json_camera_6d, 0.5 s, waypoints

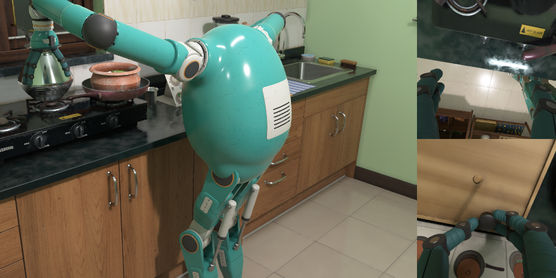R 72 -236 2395, -3 93 36, -46 30 -84, 22, tips 0 -21 146, 12 18 147, -12 19 147. L -511 -199 1491, -3 93 36, 59 -28 76, 126, tips 0 75 145, 12 -74 147, -12 -74 147. Base. Camera 661, 3 -93 -36
{"right": {"position": [0.072, -0.236, 2.395], "rotation": [0.888, 0.190, -0.418, -0.458, 0.302, -0.836], "gripper": 0.022, "thumb": [0.000, -0.021, 0.146], "index": [0.012, 0.018, 0.147], "middle": [-0.012, 0.019, 0.147]}, "left": {"position": [-0.511, -0.199, 1.491], "rotation": [-0.808, -0.236, 0.539, 0.588, -0.275, 0.761], "gripper": 0.126, "thumb": [0.000, 0.075, 0.145], "index": [0.012, -0.074, 0.147], "middle": [-0.012, -0.074, 0.147]}, "base": [0.000, 0.000, 0.000]}

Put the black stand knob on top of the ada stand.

{"right": {"position": [0.071, -0.244, 2.392], "rotation": [0.888, 0.190, -0.418, -0.458, 0.300, -0.837], "gripper": 0.004, "thumb": [0.000, -0.003, 0.139], "index": [0.012, 0.006, 0.142], "middle": [-0.012, 0.007, 0.142]}, "left": {"position": [-0.511, -0.199, 1.491], "rotation": [-0.808, -0.236, 0.539, 0.588, -0.275, 0.761], "gripper": 0.126, "thumb": [0.000, 0.075, 0.145], "index": [0.012, -0.074, 0.147], "middle": [-0.012, -0.074, 0.147]}, "base": [0.000, 0.000, 0.000]}
